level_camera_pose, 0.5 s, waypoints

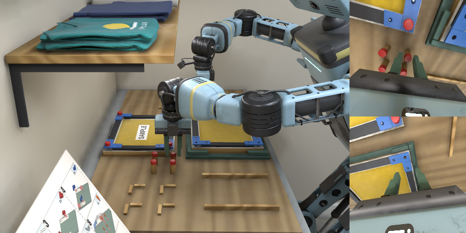R 104 537 1454, 0 100 0, 3 0 100, 40. L -9 595 1116, 0 100 0, 100 0 -2, 27. Base. Camera 655, 0 39 92, 100 1 0
R526634613500600500503500600040 L498649529500600500600500498027 B500500500

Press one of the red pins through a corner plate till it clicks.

L498646529500600500600500498000
